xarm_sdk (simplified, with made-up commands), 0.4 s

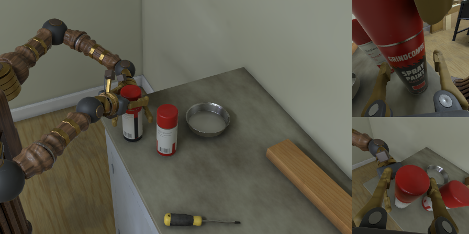R 429 351 174, 18 89 -42, 98 -20 0, 81. L 432 343 78, 49 -84 -21, -86 -51 1, 100. Camera 864 -582 1071, -21 69 -69, 94 33 4
right.set_servo_cartesian([429.1, 350.7, 174.2, -179.7, -65.2, 78.1])
right.set_gripper_position(688)
left.set_servo_cartesian([432.0, 342.6, 78.2, 177.3, -77.7, -57.0])
left.set_gripper_position(850)

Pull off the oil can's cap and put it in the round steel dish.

right.set_servo_cartesian([427.6, 342.6, 177.0, -179.7, -65.2, 78.1])
left.set_servo_cartesian([426.3, 352.0, 80.9, 177.4, -77.7, -57.1])
